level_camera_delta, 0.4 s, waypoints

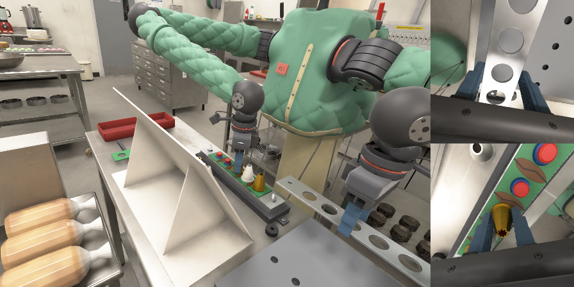R 94 373 565, 0 100 0, 17 0 99, 28. L 281 309 302, 0 100 0, -82 0 -58, 52. Camera 1273, 3 47 88, 100 -7 0

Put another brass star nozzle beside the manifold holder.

R480467486499467500494 L500498500500500500490
